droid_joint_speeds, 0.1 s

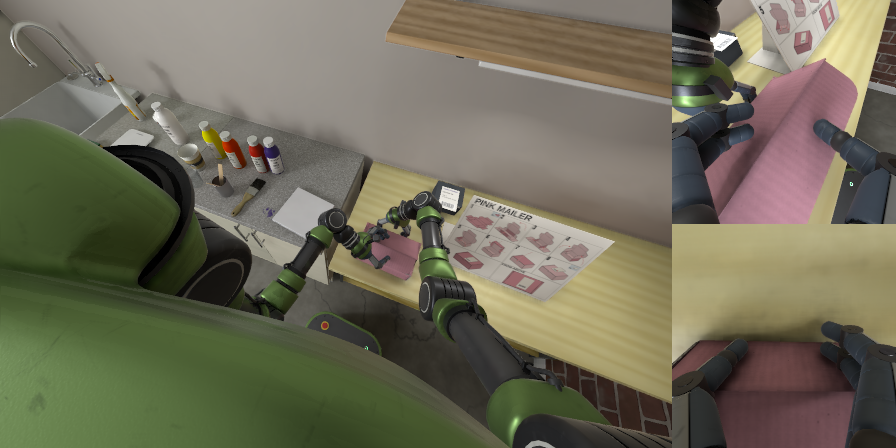R joints -17 28 51 41 -79 92, 573 7 34, -7 -2 -100, 14 -99 1, 75, tips 0 -46 145, 12 45 147, -12 45 147. L joints -6 -11 106 59 -97 15, 443 4 157, 51 -68 -52, -85 -50 -18, 56, tips 0 37 135, 12 -36 136, -12 -36 136. Torso joints 780. Base. Camera 91 29 916, 41 21 -89, 45 -90 0

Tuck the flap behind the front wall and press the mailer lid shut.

[0.00, 0.01, -0.02, 0.00, 0.01, -0.01, 0.41, 0.000, 0.000, 0.000, 0.000, 0.000, 0.000, 0.000, 0.000, 0.000, -0.01, 0.10, -0.21, -0.33, 0.06, -0.46, 0.55, 0.000, 0.000, 0.000, 0.000, 0.000, 0.000, 0.000, 0.000, 0.000, 0.000, 0.000, 0.000, 0.00]
